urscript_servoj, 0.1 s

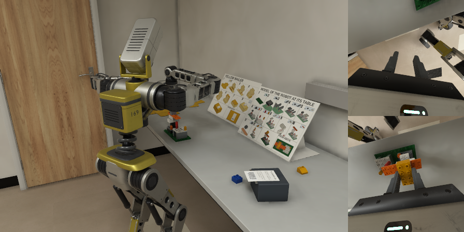R joints 91 4 -81 92 91 -99 -62, 376 60 165, 0 0 -100, 49 87 0, 30. L joints 81 67 -81 136 88 -93 6, 310 230 112, 1 0 -100, -88 -47 -1, 40. Torso joints 370. Base. Camera -881 -964 644, 74 60 -32, 62 -79 -4
servoj([1.5808, 0.0691, -1.4206, 1.6127, 1.5856, -1.7239, -1.0843]) # right
rq_move(185) # right
servoj([1.4159, 1.1709, -1.4138, 2.3651, 1.5297, -1.6240, 0.1018]) # left
rq_move(162) # left
set_torso([0.370])
set_base([0.000, 0.000, 0.0000])

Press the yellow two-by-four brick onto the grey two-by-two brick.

servoj([1.5687, 0.0695, -1.4306, 1.6113, 1.5728, -1.7139, -1.0876]) # right
rq_move(255) # right
set_base([0.000, 0.000, -0.0002])
